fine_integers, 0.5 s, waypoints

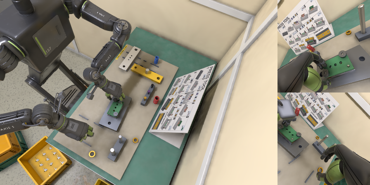R 442 -286 166, -1 0 -100, 97 25 -1, 37, tips 15 20 125, 24 73 126, 6 72 125, -10 40 66, -21 39 60. L 462 -44 88, 0 -1 -100, -96 -29 0, 37, tips 15 -21 124, 24 -73 125, 6 -73 125, -10 -40 66, -22 -39 60. Base. Camera 719 -380 972, -16 44 -88, 89 46 7
44155,-28646,16607,-19161,-24848,75,3710,1475,2049,12452,2364,7283,12557,599,7235,12510,-1000,4024,6619,-2089,3884,5979,46211,-4426,8752,25202,-18686,108,3747,1484,-2052,12416,2381,-7291,12538,597,-7308,12499,-1027,-4015,6638,-2152,-3926,5952,0,0,0

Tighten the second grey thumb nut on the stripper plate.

44061,-28556,16600,-19340,-24784,34,3796,1487,1984,12461,2361,7361,12558,591,7265,12489,-1004,4033,6590,-2073,3880,5977,46106,-4428,8666,25689,-18062,-31,3291,1484,-2351,12416,2381,-6891,12538,597,-7007,12499,-1031,-4024,6637,-2121,-3918,5882,13,-7,0
